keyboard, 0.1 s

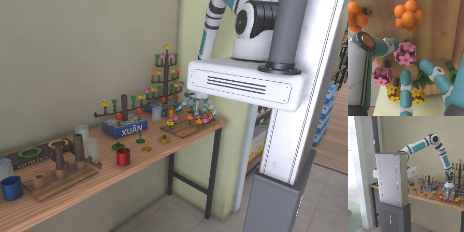R 159 426 1233, 0 100 0, 27 0 96, 43, tips 0 -30 146, 113 -36 129, 18 24 147, -18 24 147, -108 -35 133. Base. Camera 500, 2 34 94, 100 -5 0

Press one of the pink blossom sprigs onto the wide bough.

> f4 x11 thumb 0 6 -2 index -3 1 2 middle -3 -4 -2 ring 3 -4 -2 little 2 0 2
